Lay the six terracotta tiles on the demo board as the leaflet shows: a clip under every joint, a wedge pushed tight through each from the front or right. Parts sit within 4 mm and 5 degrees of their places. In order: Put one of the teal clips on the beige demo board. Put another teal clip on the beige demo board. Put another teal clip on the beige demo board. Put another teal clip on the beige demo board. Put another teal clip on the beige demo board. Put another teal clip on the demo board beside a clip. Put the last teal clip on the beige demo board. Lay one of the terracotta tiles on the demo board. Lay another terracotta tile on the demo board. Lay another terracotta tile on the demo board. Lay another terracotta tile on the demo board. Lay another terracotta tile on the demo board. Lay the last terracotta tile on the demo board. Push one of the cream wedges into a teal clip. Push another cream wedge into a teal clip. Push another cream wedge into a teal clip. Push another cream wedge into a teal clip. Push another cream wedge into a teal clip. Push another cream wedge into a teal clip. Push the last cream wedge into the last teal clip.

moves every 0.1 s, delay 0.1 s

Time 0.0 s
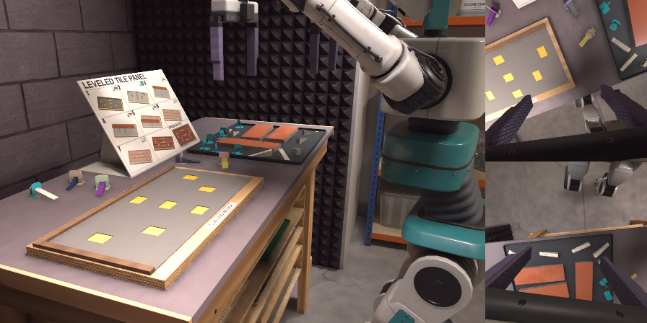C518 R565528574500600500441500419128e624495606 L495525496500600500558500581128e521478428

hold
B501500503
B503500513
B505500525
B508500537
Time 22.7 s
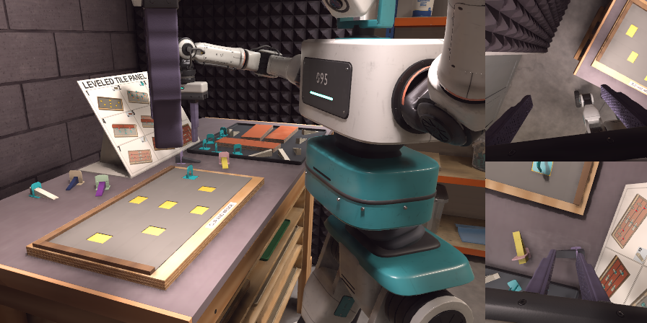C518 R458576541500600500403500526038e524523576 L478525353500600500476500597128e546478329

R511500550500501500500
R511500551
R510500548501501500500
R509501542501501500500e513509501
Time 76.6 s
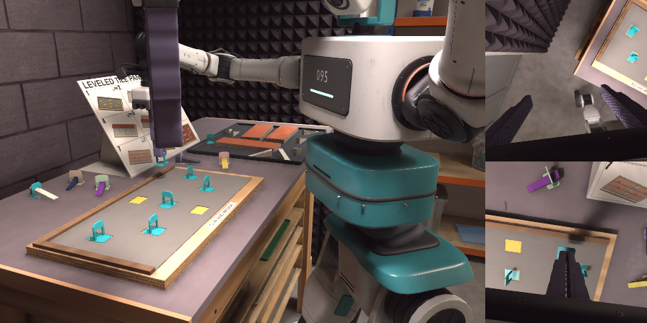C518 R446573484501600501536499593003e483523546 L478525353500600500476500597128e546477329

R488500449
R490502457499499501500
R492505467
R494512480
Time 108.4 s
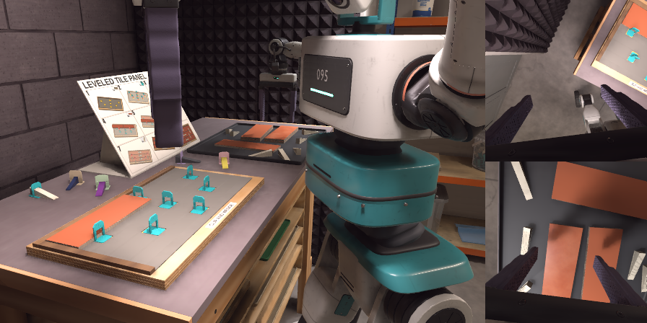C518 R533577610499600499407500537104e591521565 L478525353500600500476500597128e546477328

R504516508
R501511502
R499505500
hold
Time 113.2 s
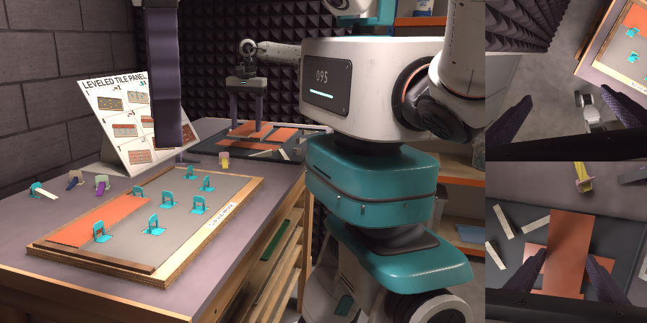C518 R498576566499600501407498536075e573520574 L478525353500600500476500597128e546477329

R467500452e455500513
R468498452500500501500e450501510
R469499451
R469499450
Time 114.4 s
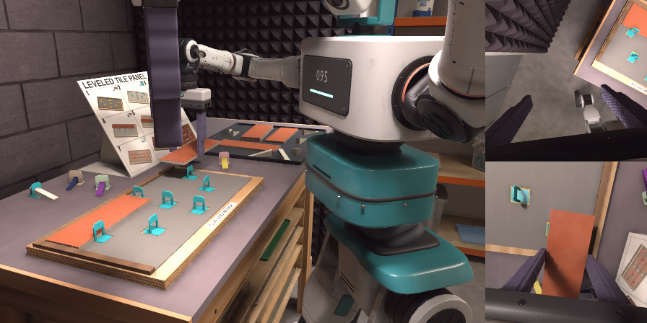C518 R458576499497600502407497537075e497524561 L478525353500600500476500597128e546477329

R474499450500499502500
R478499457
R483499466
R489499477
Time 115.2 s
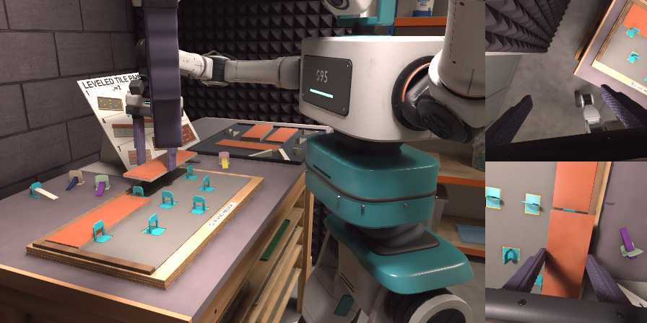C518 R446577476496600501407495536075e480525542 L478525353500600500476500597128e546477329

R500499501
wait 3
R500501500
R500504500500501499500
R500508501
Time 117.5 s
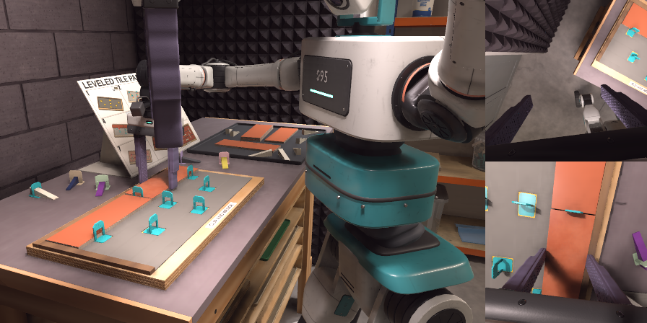C518 R446588475496600501407496537075e480529542 L478525353500600500476500597128e546477329

R501499500500500500514
R501499500500500500511
hold
R500500500
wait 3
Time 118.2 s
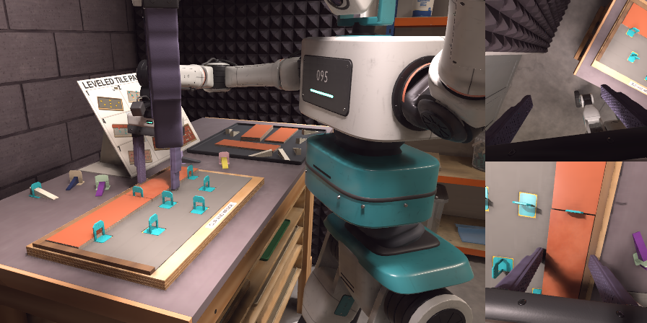C518 R446588475496600501407496537086e480529542 L478525353500600500476500597128e546477329

hold
R500495500
R500489501
R501480502
R502475506500500500505
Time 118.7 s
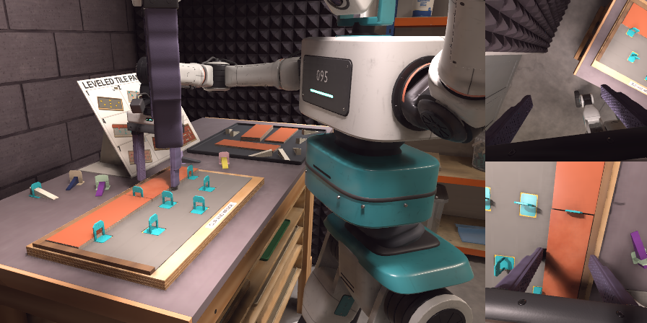C518 R446586475496600501407496537086e480528542 L478525353500600500476500597128e546477329

R505479515
R509487525500500500515
R513494537500500499500
R517498546500500499518
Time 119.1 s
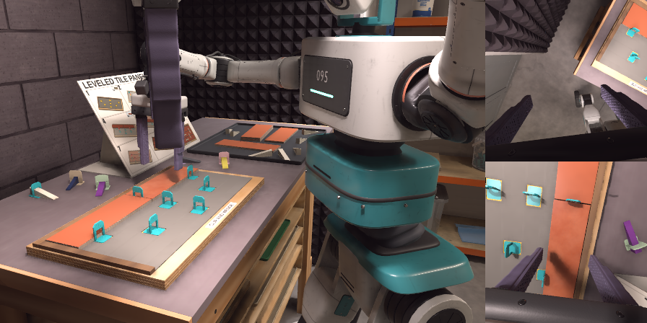C518 R449577482496600501407496537086e483525547 L478525353500600500476500597128e546477329

R520500551
R521500552
R522500552
R524500552
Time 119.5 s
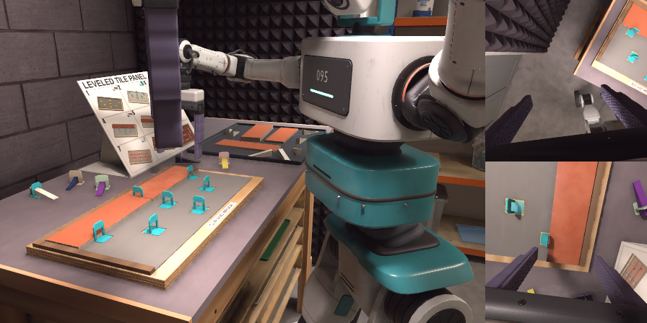C518 R459576506496600500407496537104e506524568 L478525353500600500476500597128e546477329

R524500552
R524500552
R526500551
R526500550500500498500e554495511
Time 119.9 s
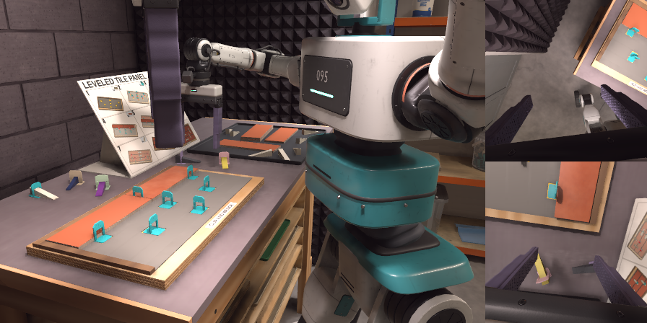C518 R470576530496600501407496537104e532520578 L478525353500600500476500597128e546477329

R527500550e553499506
R527500550e550498501
R528500550e550499498
R529500549
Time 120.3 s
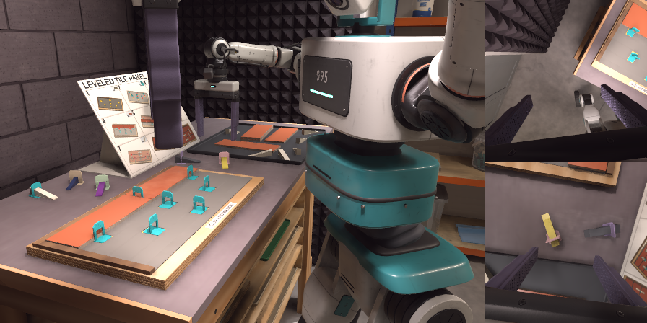C518 R482576552498600500407498536104e556519578 L478525353500600500476500597128e546477329

R530500548
R531500548
R531500547e532502490
R532500547501500499500
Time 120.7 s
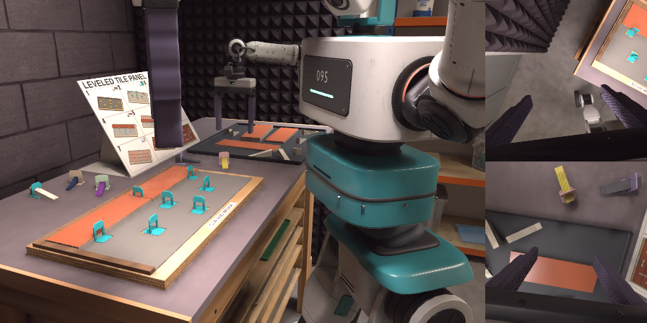C518 R496576574498600500407498537104e573519574 L478525353500600500476500597128e546477329

R533500547
R534500546
R534500545e518501491
R535500545e513501493
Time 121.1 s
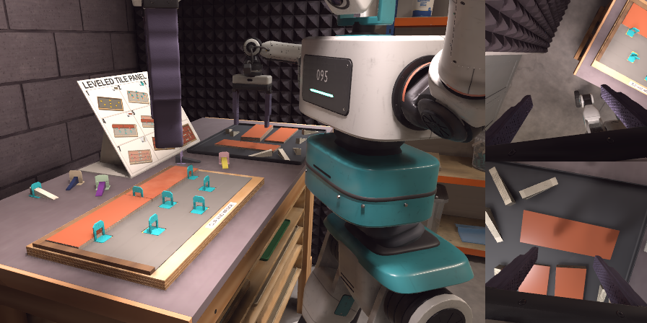C518 R511576594498600500407498536104e583519570 L478525353500600500476500597128e546477329

R536500545e509501495
R537500544501500499500e507500496
R536500543e502498499
R534500540501500499500e500498500
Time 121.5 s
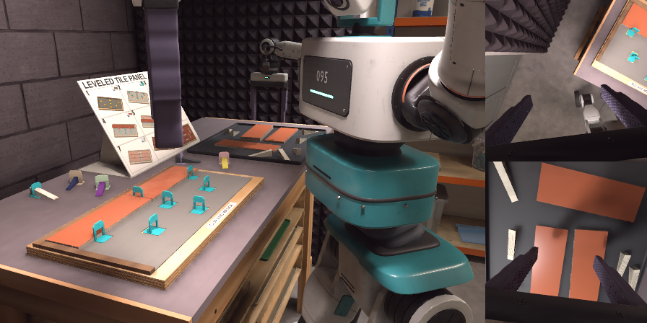C518 R527576614499600500407499536104e586519568 L478525353500600500476500597128e546477329

R529504533
R523509526
R514516517
R507520509
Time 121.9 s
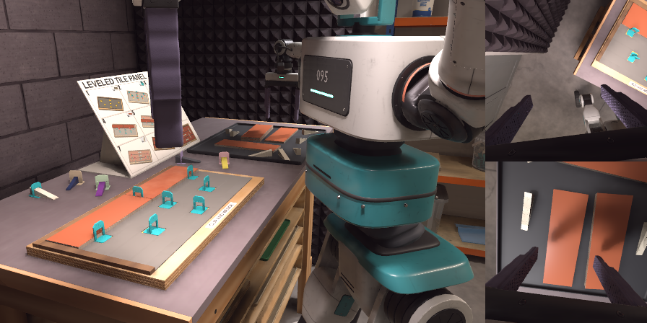C518 R540579627499600500407499536104e586520568 L478525353500600500476500597128e546477329

R503517504
R501511501
R499505500
R499501500500500500500
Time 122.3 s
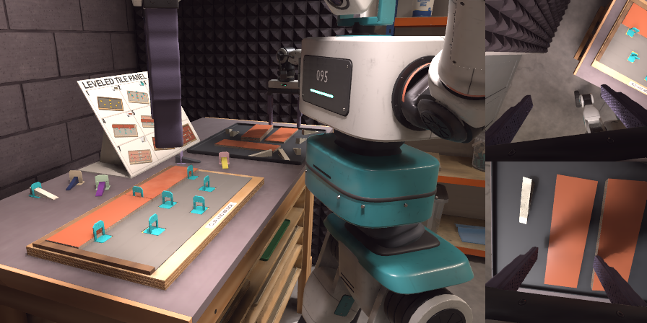C518 R541586629500600500407500536104e586522568 L478525353500600500476500597128e546477329

hold
hold
R500502500500500500482
R500504500
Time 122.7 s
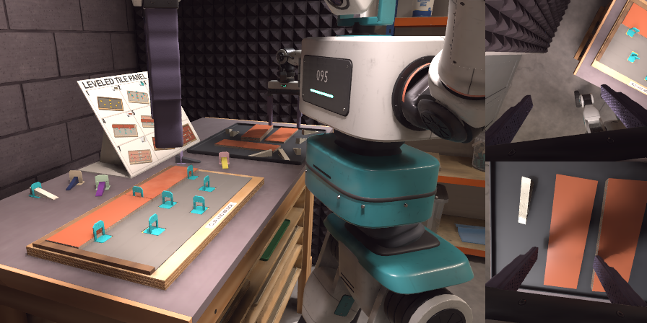C518 R541586629500600500407500536104e586522568 L478525353500600500476500597128e546477329

R500507500
R501510500
R501512500e499508501
R500512501
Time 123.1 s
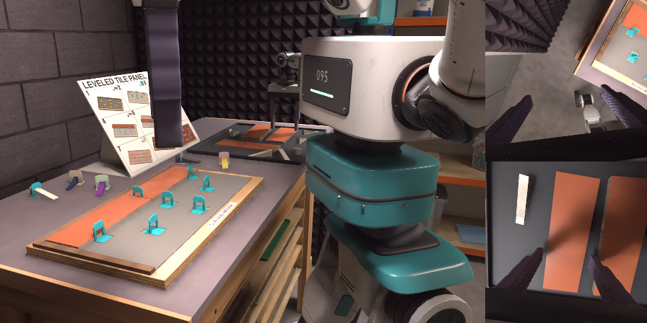C518 R541590629500600500407500536086e586524568 L478525353500600500476500597128e546477329

R499509501
R500505500
hold
hold
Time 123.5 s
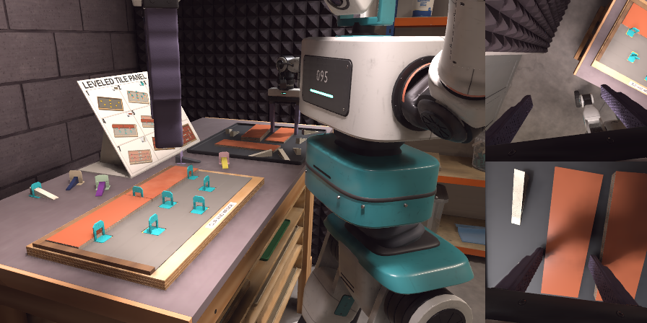C518 R541593629500600500407500536086e586525568 L478525353500600500476500597128e546477329

R500500500500500500460
R500500500500500500460
R500500500500500500460
hold
R500500500500500500460
R500500500500500500490
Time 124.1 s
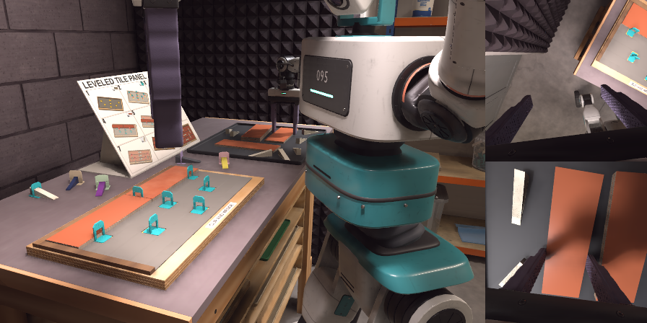C518 R541593629500600500407500536075e586525568 L478525353500600500476500597128e546477329

R500499500500500500490
R500496500500500500490
R500491500
R500481499
R500474499
R500470500
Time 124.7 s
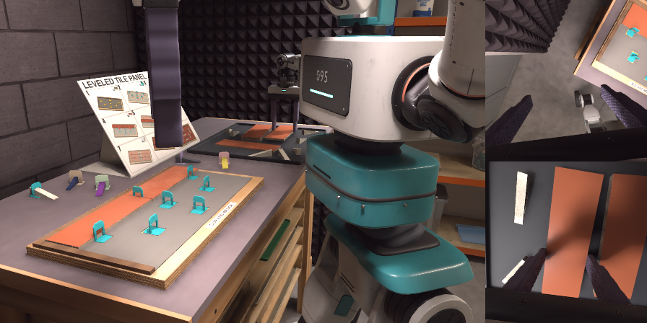C518 R541587629500600500407500536075e586522568 L478525353500600500476500597128e546477329

R500472500e496491503
R500480500
R500488500
R500494499
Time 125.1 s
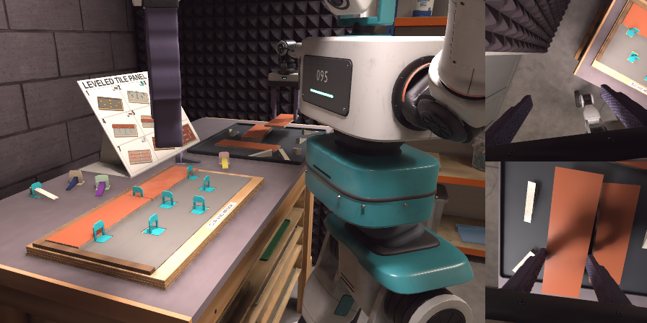C518 R541577629500600500407500536075e585519569 L478525353500600500476500597128e546477329

R500497499
hold
R500499500499500500500
hold
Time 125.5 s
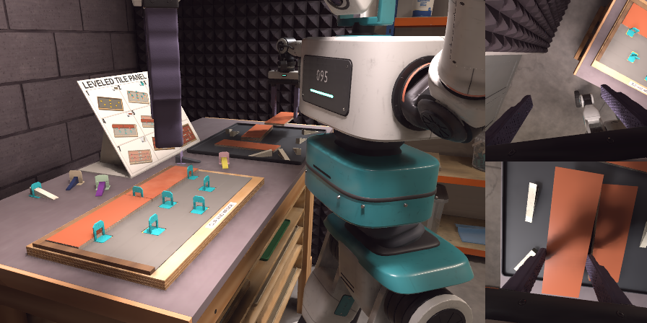C518 R541576629500600500407500536075e585518569 L478525353500600500476500597128e546477329

hold
R496499495
R491499490
R482499481
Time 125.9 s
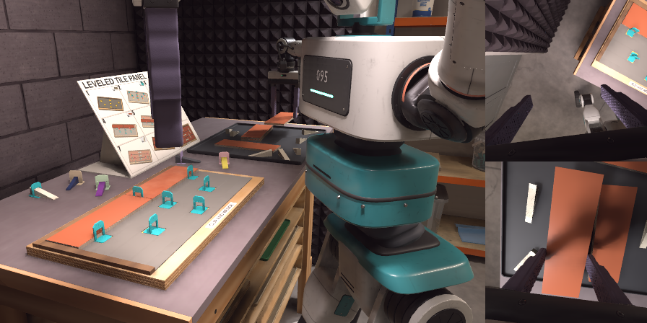C518 R540576628500600500407500536075e585518568 L478525353500600500476500597128e546477329

R474499472
R467499463e502505499
R462499456499499501500
R460499453
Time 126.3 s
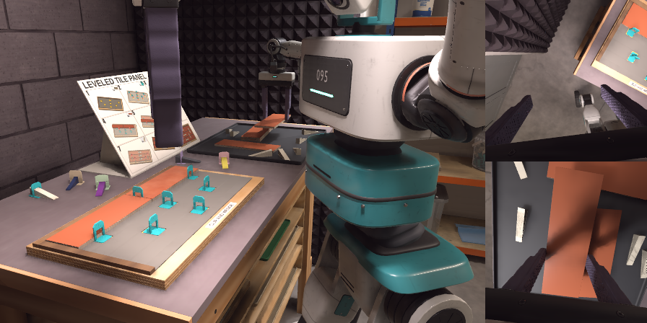C518 R527576614500600501407500536075e586519568 L478525353500600500476500597128e546477328

R461499452499499501500
R462499452e487502507
R463499452499499501500e485503508
R464498451e480503510
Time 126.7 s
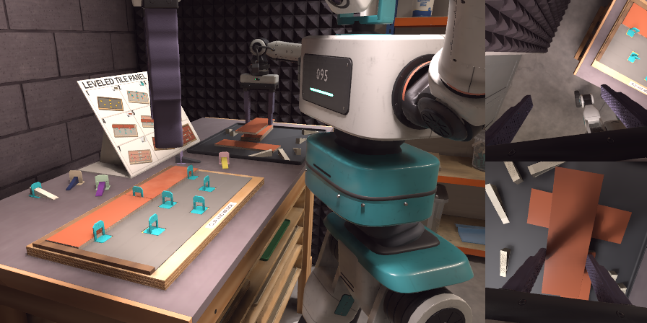C518 R510577593499600501406499535075e581519571 L478525353500600500476500597128e546477329

R466498450499499501500
R467499450
R468500449499499501500
R469499448
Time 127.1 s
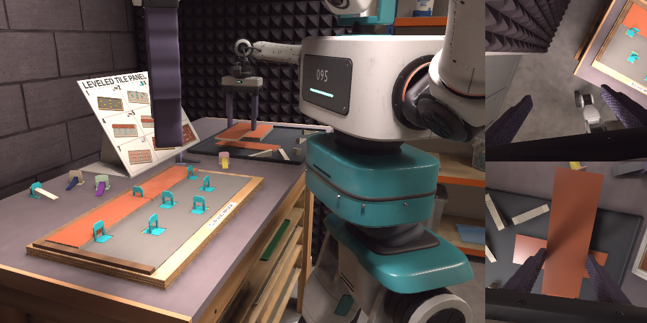C518 R495576571498600501406498534075e568518576 L478525353500600500476500597128e546477329

R470499448499499501500e458503509
R471499448e454504507
R473499448499499501500e451504504
R474499447e447504500
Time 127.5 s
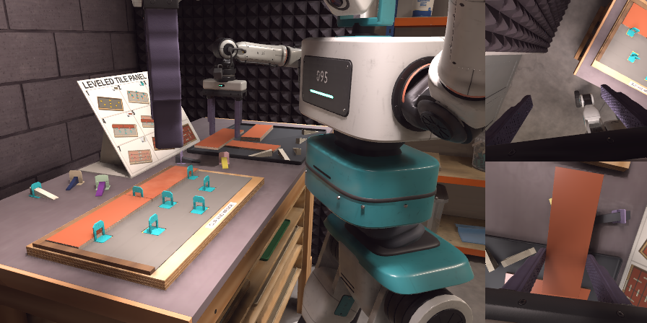C518 R482577548498600501406497533075e547520579 L478525353500600500476500597128e546477329

R475499447499499501500
R477499446
R478499445499499501500
R479499445
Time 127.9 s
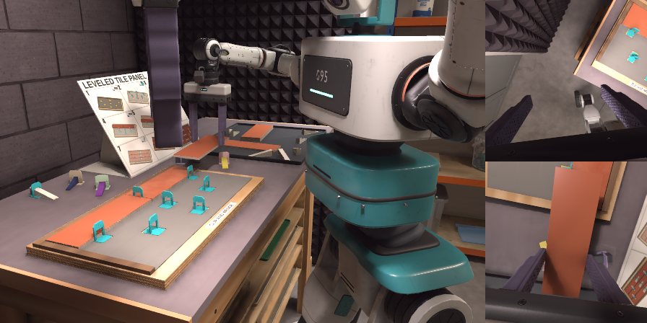C518 R471577524497600501405497532075e521522575 L478525353500600500476500597128e546477329

R480499445500499501500
R481499444500499502500
R483499443
R483499443499499501500e454500460
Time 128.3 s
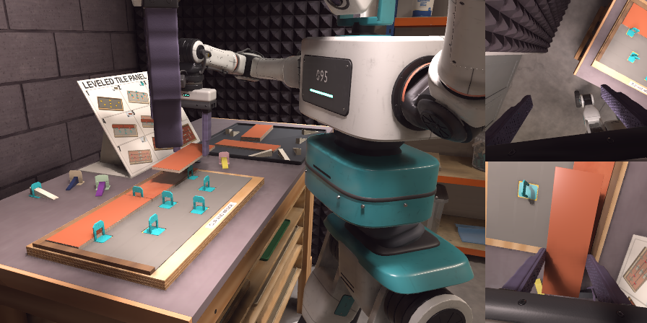C518 R463577502496600502405495531075e501524565 L478525353500600500476500597128e546477329

R484499443
R486498442499499501500
R487499441
R488499441499499502500
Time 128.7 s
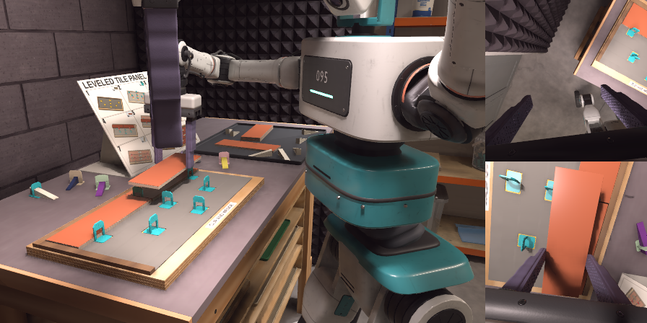C518 R455576473496600502405495530075e478524539 L478525353500600500476500597128e546477329

R489499440
R490499440499499501500
R491499442499498501500
R493499448
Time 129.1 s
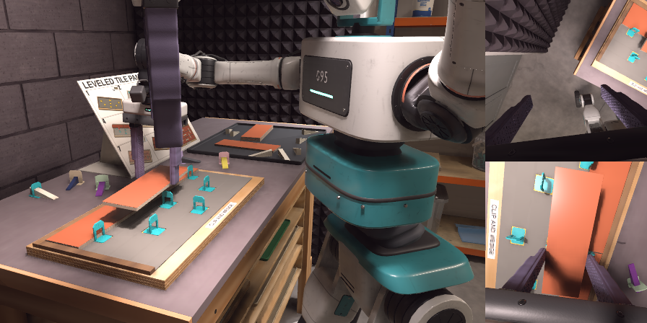C518 R450577446495600503405494529075e469524513 L478525353500600500476500597128e546477329

R495499457
R497499471
R498499483
R498498492499500501500
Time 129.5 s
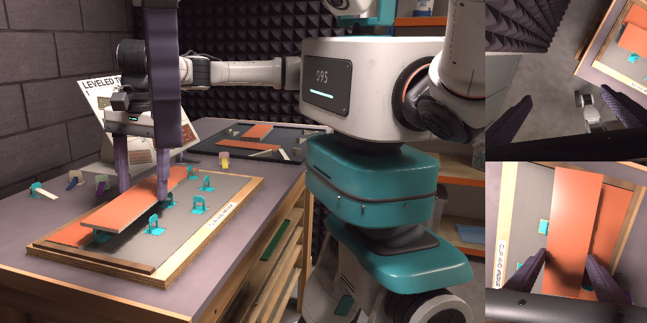C518 R448577430494600502404494528075e469523500 L478525353500600500476500597128e546477329

hold
hold
hold
hold
R500502501
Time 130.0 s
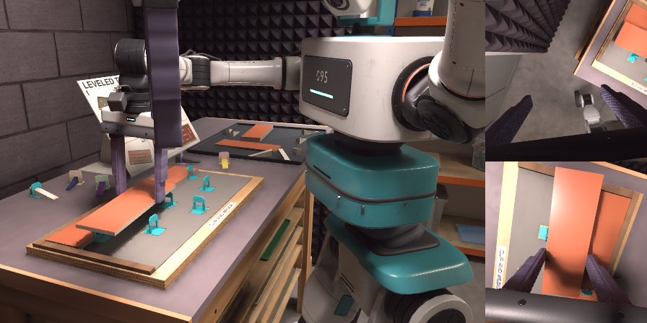C518 R448576429493600502404493529075e469522499 L478525353500600500476500597128e546477329

R500505501
R501509500500499500500
R501511500
R501509500499501500500
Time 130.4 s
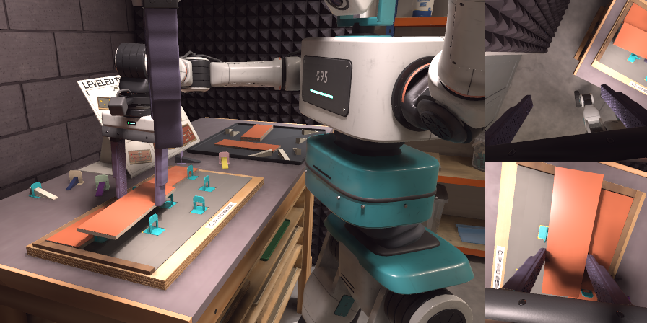C518 R448580429494600502404493528075e469524500 L478525353500600500476500597128e546477329

R501505501499502500500
R502505501500503500500
R503506501500505500500
R504506501500505500500
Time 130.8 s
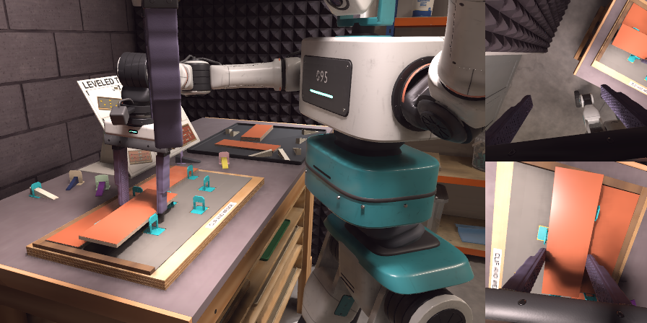C518 R449583429494600502405493532075e469526500 L478525353500600500476500597128e546477329

R503505501500504500500
R501504501
R500503500
R500504500
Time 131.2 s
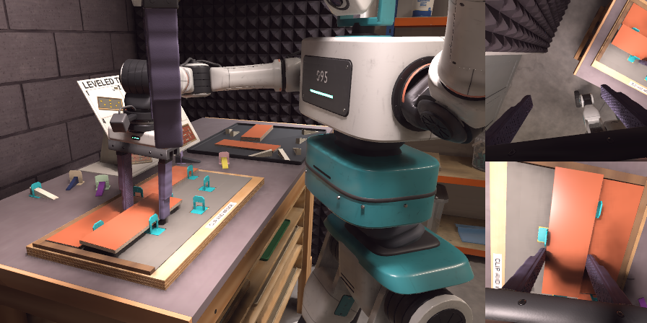C518 R450585429494600503407493536075e469527501 L478525353500600500476500597128e546477329

R500505500
R500504500
hold
R500500500
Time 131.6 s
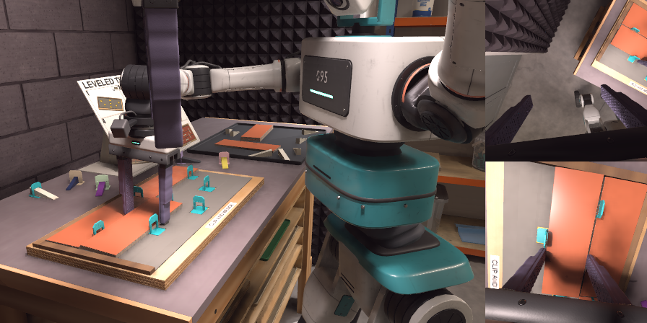C518 R450588429494600503407493536075e469528501 L478525353500600500476500597128e546477329

hold
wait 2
R500500500500500500514
R500500500500500500511
hold
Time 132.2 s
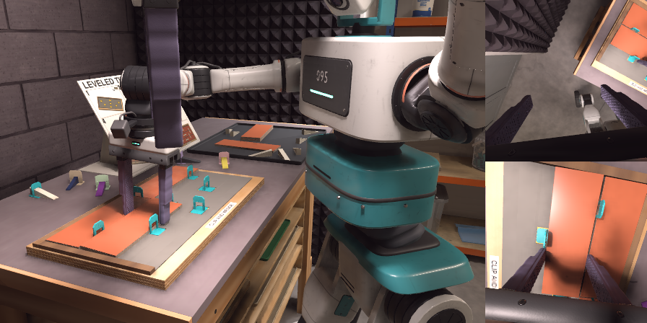C518 R450588429494600502407494536076e469529501 L478525353500600500476500597128e546477329

hold
hold
hold
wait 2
R500495500
